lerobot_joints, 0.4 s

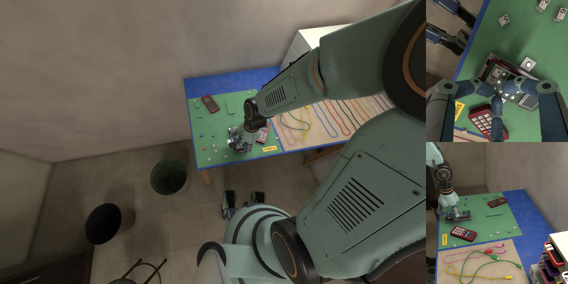R joints -15 11 134 -6 26 7, 299 88 28, -1 0 -100, 97 24 -1, 16, tips 0 -13 128, 15 8 133, -15 8 133. Torso joints 217. Base. Camera 34 213 619, 41 2 -91, 5 -100 0
{"j1.pos": -15.2, "j2.pos": 10.9, "j3.pos": 134.2, "j4.pos": -5.9, "j5.pos": 25.7, "j6.pos": 6.6, "grip.pos": 11, "thumb_x.pos": 0.0, "thumb_y.pos": -13.4, "thumb_z.pos": 128.1, "index_x.pos": 14.9, "index_y.pos": 8.1, "index_z.pos": 132.8, "middle_x.pos": -14.8, "middle_y.pos": 8.4, "middle_z.pos": 132.7, "t1.pos": 217.0, "forward.pos": 0.0, "left.pos": 0.0, "turn_left.pos": 0.0}

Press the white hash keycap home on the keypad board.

{"j1.pos": -15.1, "j2.pos": 8.7, "j3.pos": 133.9, "j4.pos": -5.7, "j5.pos": 27.7, "j6.pos": 6.7, "grip.pos": 20, "thumb_x.pos": 0.0, "thumb_y.pos": -26.9, "thumb_z.pos": 137.9, "index_x.pos": 17.9, "index_y.pos": 10.1, "index_z.pos": 132.8, "middle_x.pos": -17.8, "middle_y.pos": 10.4, "middle_z.pos": 132.7, "t1.pos": 216.8, "forward.pos": -0.1, "left.pos": 0.0, "turn_left.pos": 0.0}
